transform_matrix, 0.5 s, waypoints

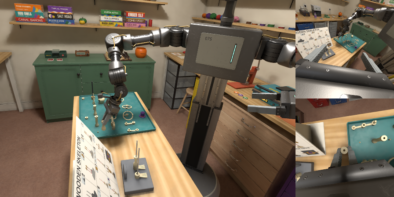R 512 -478 131, 37 -28 -88, -62 -79 -1, 19. L 527 183 467, -13 -95 -28, -99 13 0, 110. Base. Camera 1179 77 726, -81 -36 -45, -44 89 8
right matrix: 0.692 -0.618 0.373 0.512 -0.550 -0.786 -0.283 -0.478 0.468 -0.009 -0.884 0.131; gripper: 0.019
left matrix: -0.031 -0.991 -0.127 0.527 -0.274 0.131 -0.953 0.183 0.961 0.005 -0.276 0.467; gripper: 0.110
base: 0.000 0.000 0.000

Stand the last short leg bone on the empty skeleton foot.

right matrix: 0.671 -0.650 0.356 0.576 -0.579 -0.760 -0.296 -0.318 0.463 -0.007 -0.886 0.210; gripper: 0.010
left matrix: -0.032 -0.991 -0.127 0.526 -0.274 0.131 -0.953 0.183 0.961 0.004 -0.275 0.467
